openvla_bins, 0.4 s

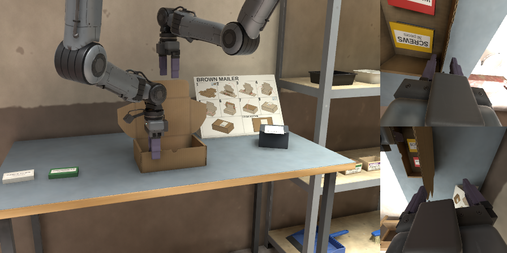R -82 -206 1345, 0 97 26, -49 -23 84, 91. L -122 92 1179, -1 97 26, 30 25 -92, 36. Base. Camera 467, 0 -97 -26

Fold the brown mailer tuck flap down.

127 128 130 128 126 128 247 128 128 128 128 128 128 1 128 128 128
